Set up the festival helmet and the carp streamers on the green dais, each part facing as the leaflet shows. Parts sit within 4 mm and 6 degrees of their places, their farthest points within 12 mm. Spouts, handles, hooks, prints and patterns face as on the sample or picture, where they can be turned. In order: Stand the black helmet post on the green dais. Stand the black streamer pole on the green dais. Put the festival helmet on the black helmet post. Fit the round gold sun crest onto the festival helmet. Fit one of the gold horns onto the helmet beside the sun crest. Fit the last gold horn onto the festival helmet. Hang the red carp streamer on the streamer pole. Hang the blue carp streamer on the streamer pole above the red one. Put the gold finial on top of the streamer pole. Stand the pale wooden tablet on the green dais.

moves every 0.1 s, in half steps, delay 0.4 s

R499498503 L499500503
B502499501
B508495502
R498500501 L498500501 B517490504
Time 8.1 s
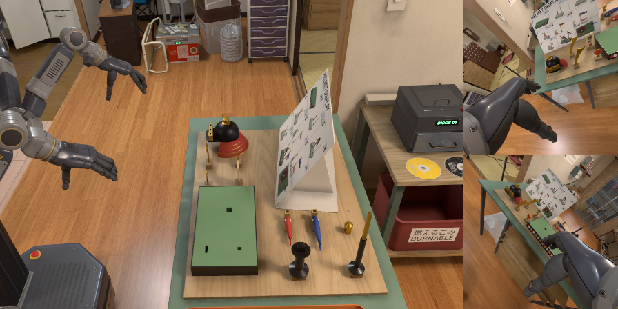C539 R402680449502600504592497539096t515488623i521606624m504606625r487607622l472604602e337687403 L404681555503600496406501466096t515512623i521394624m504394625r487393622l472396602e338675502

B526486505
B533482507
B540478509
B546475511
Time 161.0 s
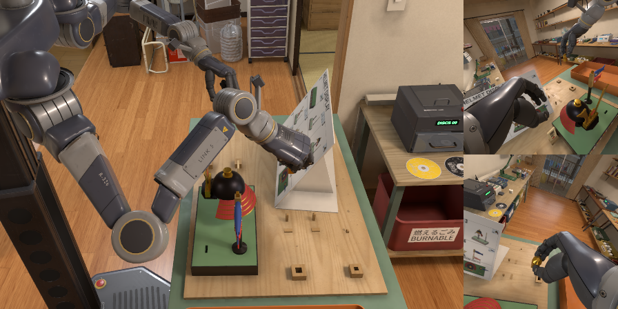C539 R523660437507595531598500480015t515530624i524562626m507560625r490543556l478542551e449651373 L486662505507587451409525532019t515470625i524437625m506437626r490460566l479461560e404615595

R430520488499500503500
R458528493
R480532498
R494522500
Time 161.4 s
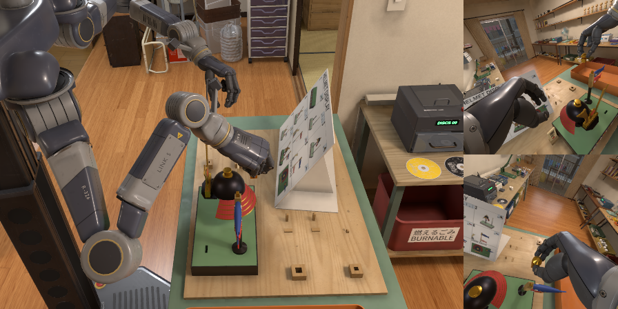C539 R501659432507595530598500480015t515530624i524562626m507560625r490543556l478542551e436657369 L486662505507587451409525532019t515470625i524437625m506437626r490460566l479461560e404615595

R498508501
hold
hold
R497508499499502498500
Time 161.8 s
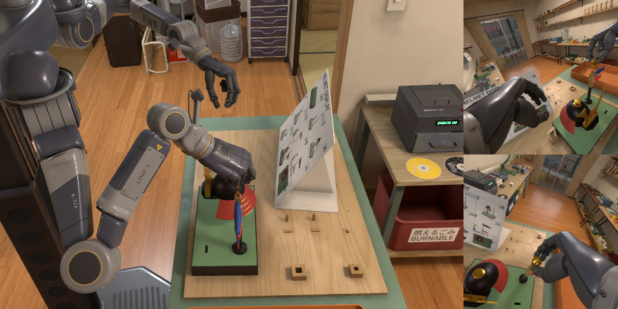C539 R496665431506595530598500479015t515530624i524562626m507560625r490543556l478542551e428662370 L486662505507587451409525532019t515470625i524437625m506437626r490460566l479461560e405615595

R499516498499504496500
R497510499499504496500
R497502499
hold
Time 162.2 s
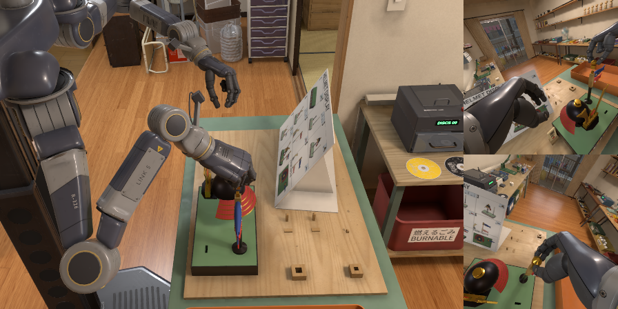C539 R496666431506595529598500479015t515530624i524562626m507560625r490543556l478542551e427663370 L486662505507587451409525532019t515470625i524437625m506437626r490460566l479461560e405615595

hold
hold
hold
R498502501
R498506501
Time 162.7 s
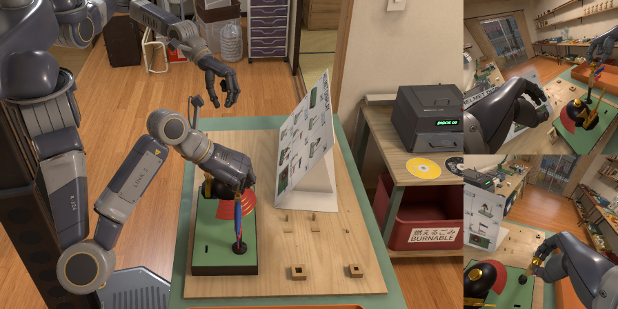C539 R496668431508595529597498477015t515530624i524562626m507560625r490543556l478542551e426664371 L486662505507587451409525532019t515470625i524437625m506437626r490460566l479461560e405615595

R496508501497502499500
R496508501
hold
hold
hold
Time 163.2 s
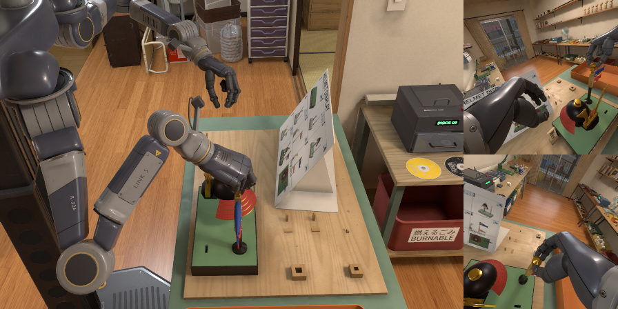C539 R496669431509595529597498477015t515530624i524562626m507560625r490543556l478542551e425665371 L486662505507587451409525532019t515470625i524437625m506437626r490460566l479461560e405615595

hold
hold
R499500498
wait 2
R498506501500504500500
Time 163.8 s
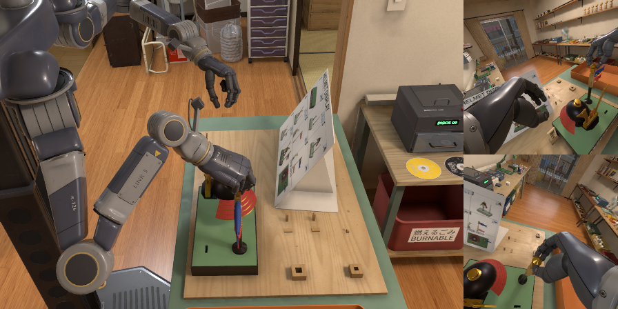C539 R496670431509596528597498476015t515530624i524562626m507560625r490543556l478542551e425665372 L486662505507587451409525532019t515470625i524437625m506437626r490460566l479461560e405615595

R498514501
R498516501501504502500
R497516499501504502500e494502502
hold
R497506499
hold
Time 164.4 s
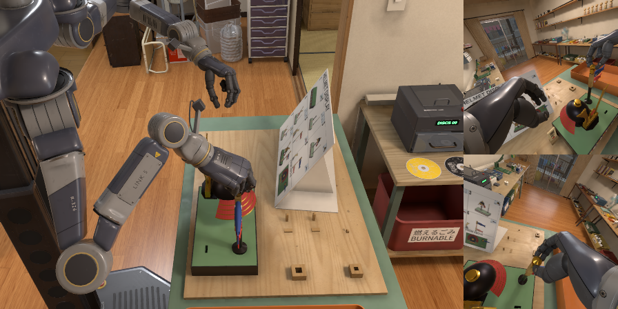C539 R496672431509596528597498474015t515530624i524562626m507560625r490543556l478542551e424667373 L486662505507587451409525532019t515470625i524437625m506437626r490460566l479461560e405615595

hold
R500502500t501508498i499494498m500498499
R500498500t499500500i500499500m500499500
Rt500499500i500502500m500502500
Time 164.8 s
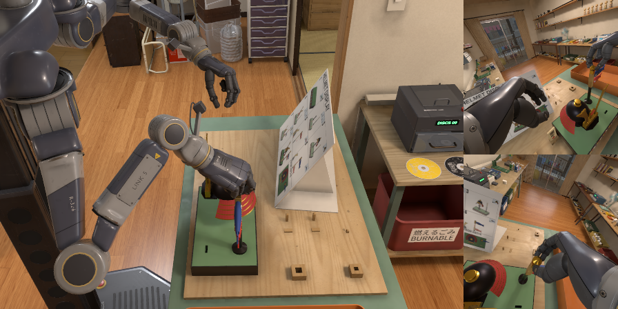C539 R496673431510596528596498473015t515531624i524562626m507559625r490543556l478542551e423667372 L486662505507587451409525532019t515470625i524437625m506437626r490460566l479461560e405615595

Rt500498500i500503500m500503500
Rt500497500i500504500m500505500
Rt500493500i500509500m500510500r500499502l500499501
Rt500492500m500510500r500496503l500500503
Rt500496500r500499505l500499503
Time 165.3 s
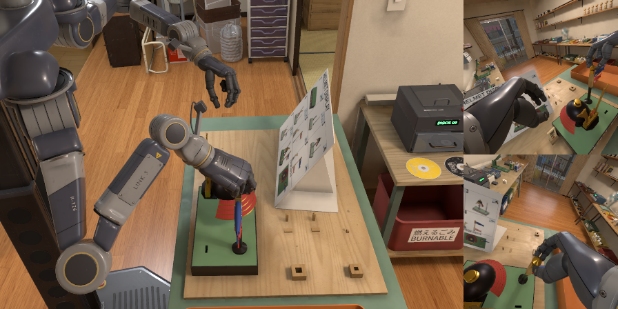C539 R496672431509596528596498473019t515528624i524563626m507560625r490543556l478542551e424666372 L486662505507587451409525532019t515470625i524437625m506437626r490460566l479461560e405615595

Rr500499504l501498506
Rr499501505
R497496499r500499505l500500503 L498502501i500499500m500499500
R496484499l500500502 L503514501499496503500
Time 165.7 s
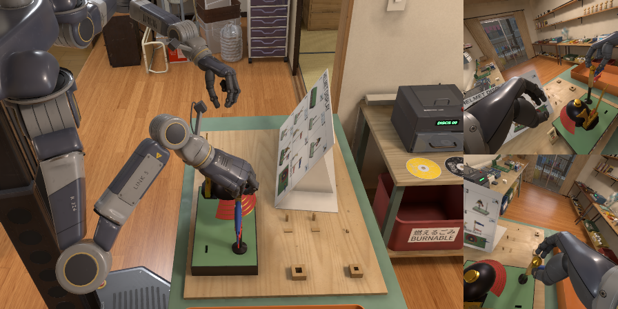C539 R496672431509596528596498473035t515521624i524572626m507571625r490541558l478541553e424666372 L486662505507587451409525532019t515470625i524437625m506437626r490460566l479461560e405615595

R497468499r500500502 L507530502500492506500
R502454487498496501500r500500501 L512556504502486512500
R502450470497488503500t500496500i500504500m500504500 L519578506501480516500
R504470448494478506500t500488500i500512500m500512500 L523590507500476519500
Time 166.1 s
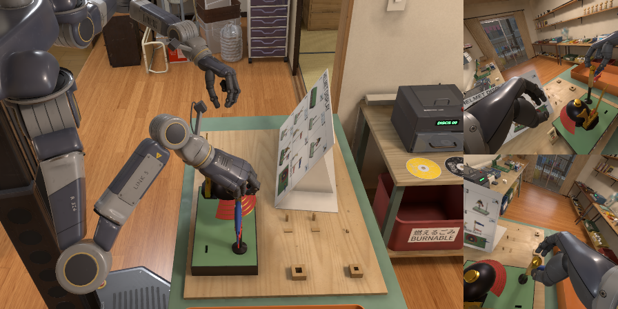C539 R496672431509596528596498473036t515521624i524572626m507572625r490541563l478539558e424666372 L486662505507587451409525532019t515470625i524437625m506437626r490460566l479461560e404615595

R504498429492472507500e463478464 L522594508502474518500
R505510420492468507500e451482468 L521596506502474518500
R505512420492466507500e460482475 L519594500501478516500
R505512422490466508500e471482478 L514594485502484512500
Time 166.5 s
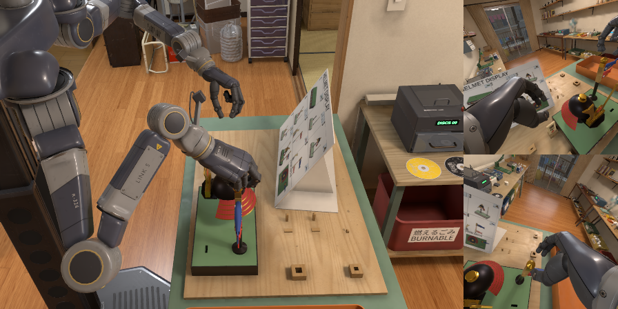C539 R497663427506596526598500479040t515520624i524575626m507574625r490540566l478539559e428660367 L490676507504588452403515520019t515470625i524436625m506436626r490460566l479461560e410624592

R508514423489468506500e482478479 L507590470502490506500
R506514424490468508500 L501576466501496502500
R505514422490466508500 L499562471
R504518423489466506500 L499550484
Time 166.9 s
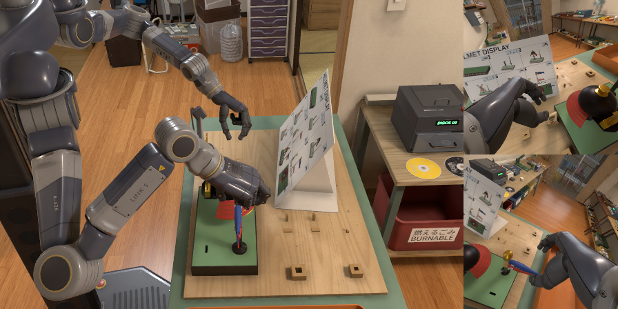C539 R498665409495598520600505503060t515510624i524584626m507584625r490540566l478539559e419656361 L495698507500588453400502503019t515470625i524436625m506436626r490460566l479461560e413640586

R504526429489468506500 L497542492
R502544444491476505500 L497534499
R502560461493482504500e495506504 L497528503e502508493
R500556481e494510506 L499516503e503502497
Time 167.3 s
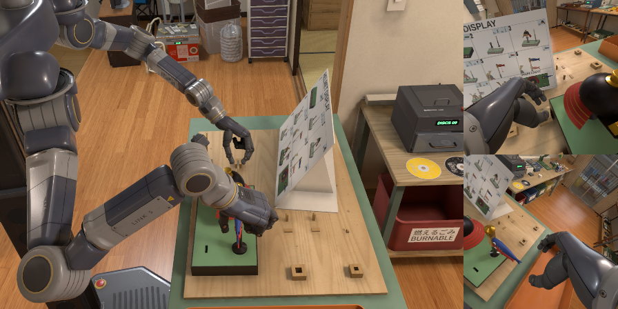C539 R500668392485598510595512528060t515509624i524584626m507584625r490540566l478539559e418651357 L496714500500588453400499500019t515470625i524436625m506436626r490460566l479461560e414652578

R498538494 Le502500499
R496518501
R496504501
hold
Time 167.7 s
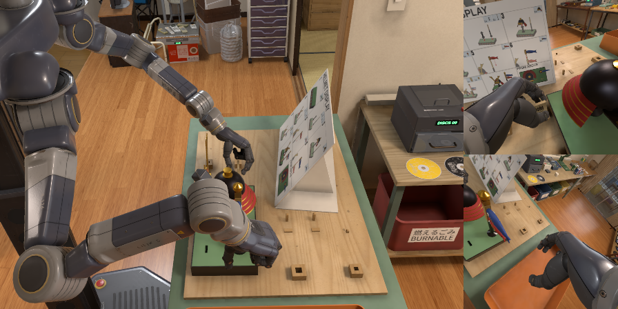C539 R501679380480598501589517542060t515509624i524584626m507584625r490540566l478539559e417652357 L496721500500588453400500500019t515470625i524436625m506436626r490460566l479461560e414654576

hold
R499498503
hold
R499498503 L497498503
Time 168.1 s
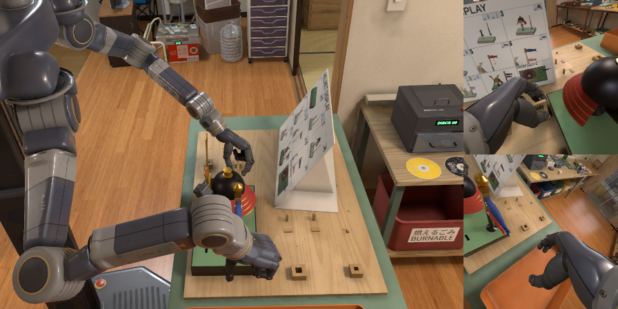C539 R501683380481598501589517542060t515509624i524584626m507584625r490540566l478539559e416653358 L496722500500588453400500500019t515470625i524436625m506436626r490460566l479461560e414655576

R497498505
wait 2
R498498501
hold
L499500503500498500500
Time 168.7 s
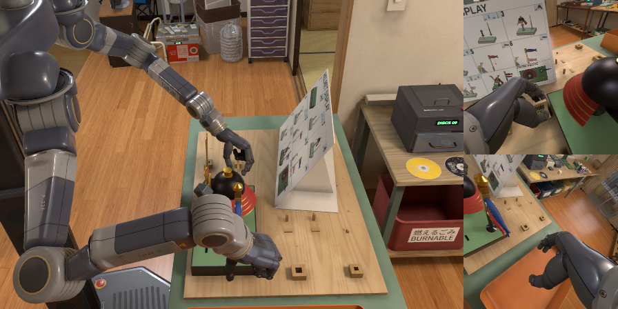C539 R501683380481598501589517542060t515509624i524584626m507584625r490540566l478539559e416653358 L496721500500588453400500500019t515470625i524436625m506436626r490460566l479461560e414654576

L501500504
L501500504
hold
hold
Lt500494500i500504500m500505500
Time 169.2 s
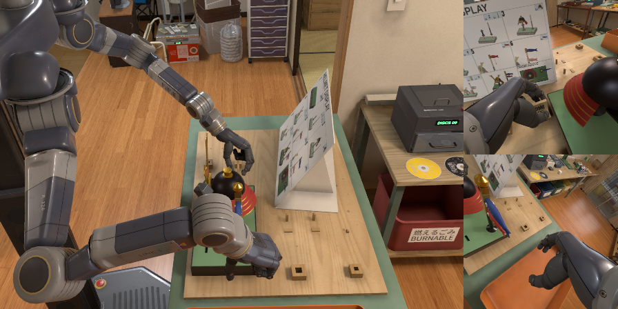C539 R501683380481598501589517542060t515509624i524584626m507584625r490540566l478539559e416653358 L496722501500588453400500499019t515470625i524436625m506436626r490460566l479461560e414655576

Lt500493500i500505500m500506500
Li500505500
Lt500494500i499505500m500506500
Lt500494500i499505500m500506500
Lt500494500i500505500m500506500
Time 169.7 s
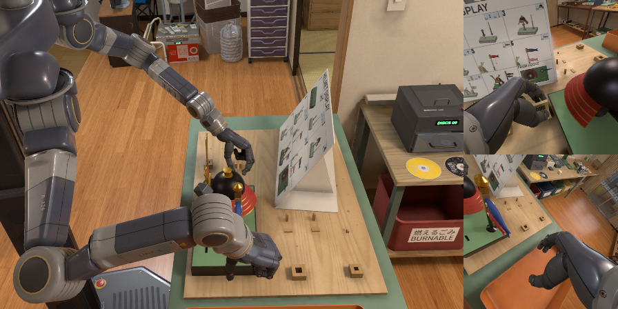C539 R501683380481598501589517542060t515509624i524584626m507584625r490540566l478539559e416653358 L496722501500588453400500499012t515466625i524439625m506440626r490460566l479461560e414655576

Lt500499499i500506500m500501499
Lt500493498i500502499m500503498
Lt501488496i499503498m500505497r500500498l500499498
Lt501486495r500500497l501500497
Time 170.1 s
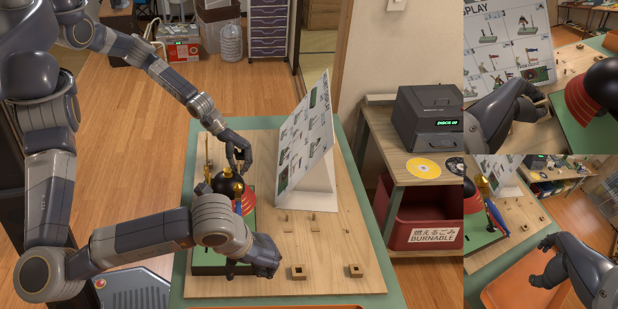C539 R501683380481598501589517542060t515509624i524584626m507584625r490540566l478539559e416653358 L496722501500588453400500499003t515462626i524444626m506445627r490460566l479461560e414655576

Lt501488496i499504498
Lr500500497l501500497
Lm499506497r500500497
hold
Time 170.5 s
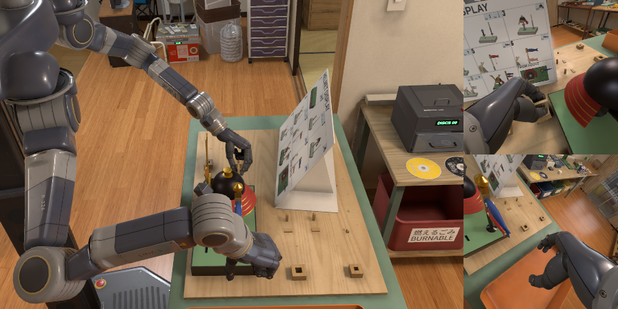C539 R501683380481598501589517542060t515509624i524584626m507584625r490540566l478539559e416653358 L496722501500588453400500499002t515461625i524444626m506444626r490460564l479461558e414655576

Lr500500497l500500498
L498496501
L498484501
L496468501r500499498l500499498
L492452507
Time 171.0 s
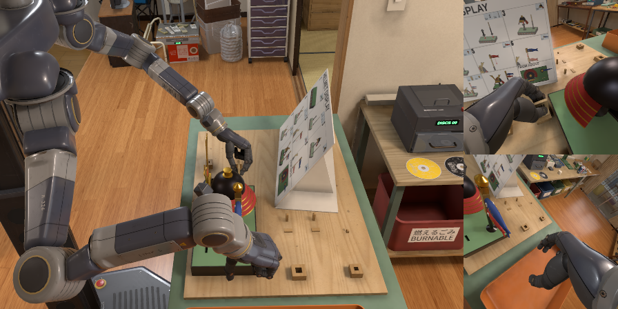C539 R501683380481598501589517542060t515509624i524584626m507584625r490540566l478539559e416653358 L496722501500588453400500499001t515461625i524444625m506445626r490460561l479461555e414655576

L484440514501500502500e496464527
L456444515506502506500r499499498l500499499e487462532
L427456510513506508500e481466530
L410474503518510511500e481472525
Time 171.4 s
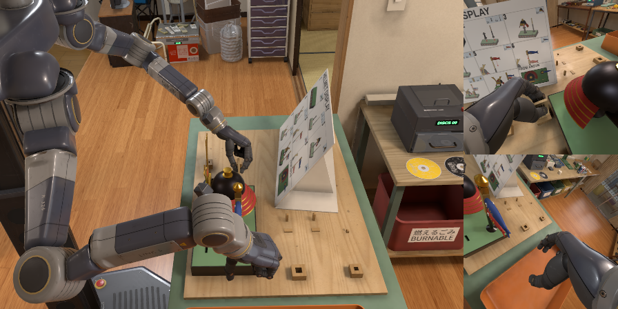C539 R501683380481598501589517542060t515509624i524584626m507584625r490540566l478539559e416653358 L496717501500588453400500499001t515461625i524444625m506445626r490460558l479460553e413652578

L402488497522512514500r500498499l500499499e487478519
L399496494522512514500e494482513
L399496490522512514500e500486506
L405498475519510513500e511502494
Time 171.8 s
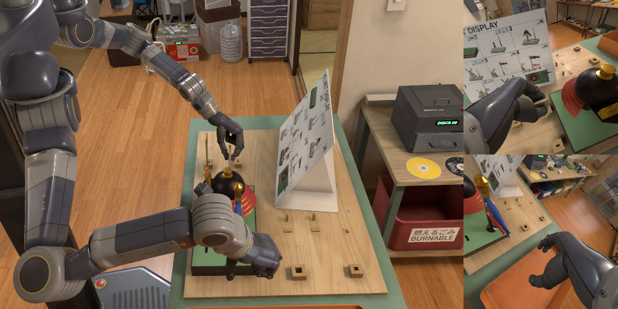C539 R501683380481598501589517542060t515509624i524584626m507584625r490540566l478539559e416653358 L485706503495591459400495501001t515461625i524444625m506445626r490459556l478459551e409645585

L416500457514508510500e523518482
L436502435e532540464
L457502417497502499500e535556448
L477504406492498496500e533564436
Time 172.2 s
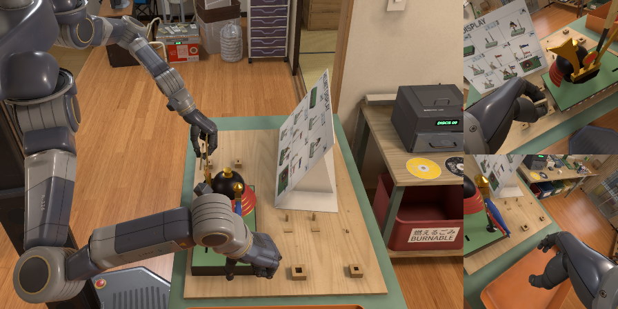C539 R501683380481598501589517542060t515509624i524584626m507584625r490540566l478539559e416653358 L465705502484595473401486507001t515461625i524444625m506445626r490457556l478458551e408643587

L490506402489496493500e528566425
L496506400487494492500e520564421
L496504400486494490500e513560420
L496504402486494490500e508554417
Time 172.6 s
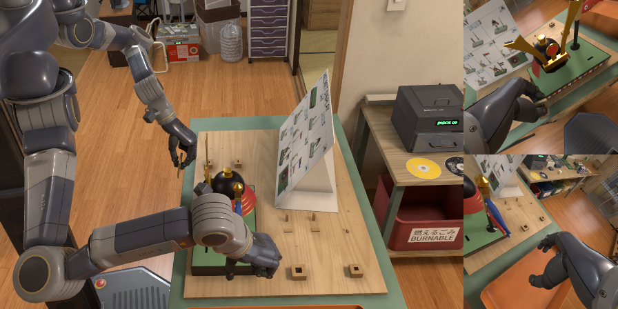C539 R501683380481598501589517542060t515509624i524584626m507584625r490540566l478539559e416653358 L451706486481596478402483510001t515461625i524444625m506445626r490457556l478458551e415655575

L496504402486494490500e502548417
L496504402486494490500e497542417
L496506402486494490500e497534417
L502506404487494492500e502524419
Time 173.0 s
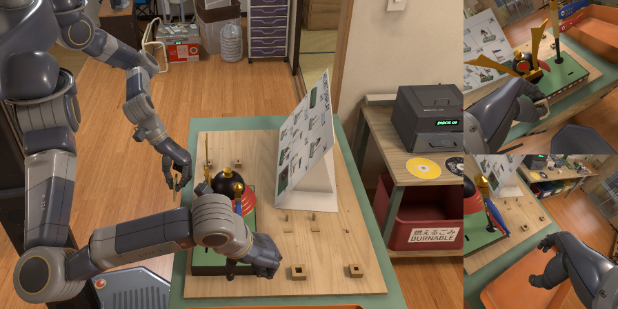C539 R501683380481598501589517542060t515509624i524584626m507584625r490540566l478539559e416653358 L451707464488594468401489507001t515461625i524444625m506445626r490457556l478458551e419668558

L512504410487494492500e513512426
L541502435489496493500e527496449
L571500466492498494500e536484475
L583498491e535478492
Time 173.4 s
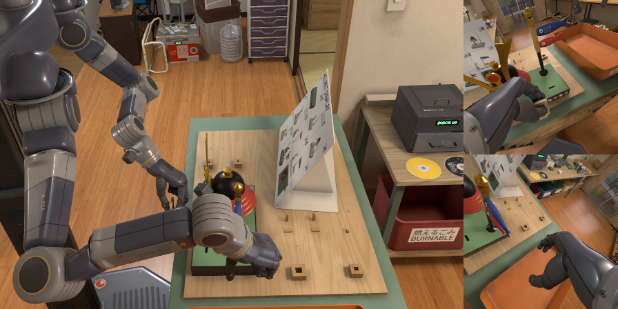C539 R501683380481598501589517542060t515509624i524584626m507584625r490540566l478539559e416653358 L451708442495591459400496503001t515461625i524444625m506445626r490457556l478458551e419675539

L578498505e532478500
L558500508e524484502
L536502507e515490501
L516500505i498506498m500505498
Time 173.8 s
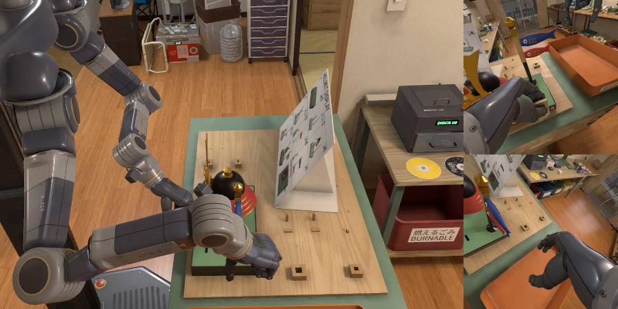C539 R501683380481598501589517542060t515509624i524584626m507584625r490540566l478539559e416653358 L462709429500589454400500501001t515461625i524444625m506445626r490457556l478458551e426673531

hold
hold
L498498501
L498500501499500498500
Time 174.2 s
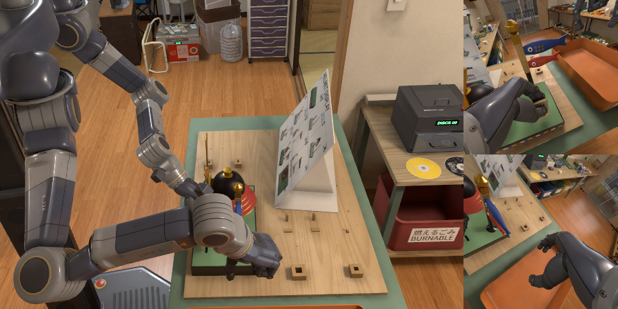C539 R501683380481598501589517542060t515509624i524584626m507584625r490540566l478539559e416653358 L473710430500588453400500501001t515461625i524444625m506445626r490457556l478458551e429671532

L497504503500502494500
L495510504499504492500
hold
hold
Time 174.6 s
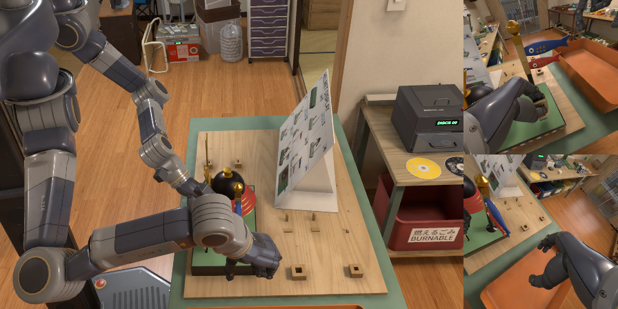C539 R501683380481598501589517542060t515509624i524584626m507584625r490540566l478539559e416653358 L474710430501588453400501501001t515461625i523444625m506444626r490457556l478458551e429671532

hold
L496504501502500499500
L496508501
L496508501
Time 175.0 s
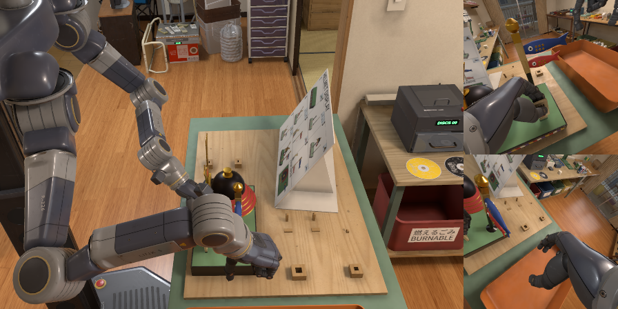C539 R501683380481598501589517542060t515509624i524584626m507584625r490540566l478539559e416653358 L473711431503588453400505503001t515461625i523444625m506444626r490457556l478458551e428672533

L497506503
L497504503
hold
hold
hold
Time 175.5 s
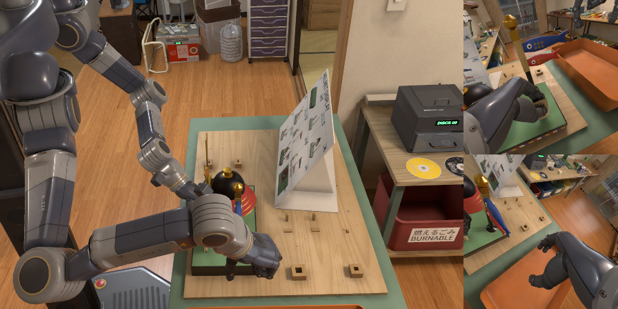C539 R501683380481598501589517542060t515509624i524584626m507584625r490540566l478539559e416653358 L473713430503589454400505503001t515461625i523444625m506444626r490457556l478458551e427672533

L499506503500502500500t502487496m500507497
L499512503i499507498
L498514501
L498516501498500501500
L499516503t500487495i499507497
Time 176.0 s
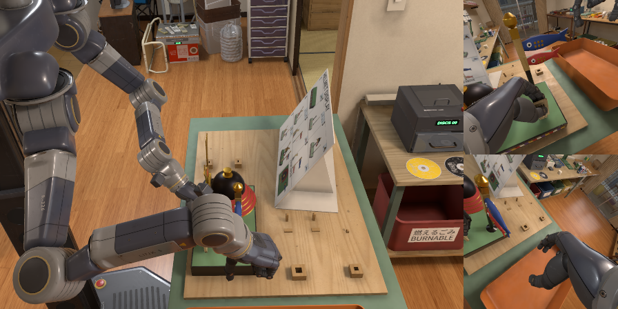C539 R501683380481598501589517542060t515509624i524584626m507584625r490540566l478539559e416653358 L473713431503589454400505503001t515461625i523444625m506444626r490457556l478458551e427672533

L497514503
L497510503
hold
hold
